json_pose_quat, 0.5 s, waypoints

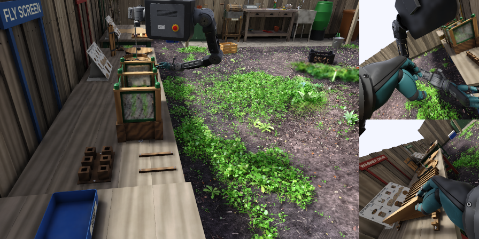R 238 207 821, -39 91 -15, 92 39 -2, 5, tips 12 37 124, 23 56 125, 5 58 125, -10 43 56. L 378 76 1037, -30 -15 -94, 68 66 -32, 41, tips 15 -19 124, 24 -74 125, 6 -75 125, -10 -41 66. Base. Camera -1874 -604 1481, 85 24 -47, 28 -96 2
{"right": {"position": [0.238, 0.207, 0.821], "rotation": [0.547, -0.427, -0.628, -0.353], "gripper": 0.005, "thumb": [0.012, 0.037, 0.124], "index": [0.023, 0.056, 0.125], "middle": [0.005, 0.058, 0.125], "ring": [-0.010, 0.043, 0.056]}, "left": {"position": [0.378, 0.076, 1.037], "rotation": [0.110, -0.392, -0.904, 0.129], "gripper": 0.041, "thumb": [0.015, -0.019, 0.124], "index": [0.024, -0.074, 0.125], "middle": [0.006, -0.075, 0.125], "ring": [-0.010, -0.041, 0.066]}, "base": [0.000, 0.000, 0.000]}

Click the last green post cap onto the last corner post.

{"right": {"position": [0.237, 0.214, 0.785], "rotation": [0.556, -0.450, -0.606, -0.349], "gripper": 0.000, "thumb": [0.022, 0.082, 0.096], "index": [0.018, 0.031, 0.112], "middle": [0.005, 0.037, 0.113]}, "left": {"index": [0.024, -0.075, 0.125]}}
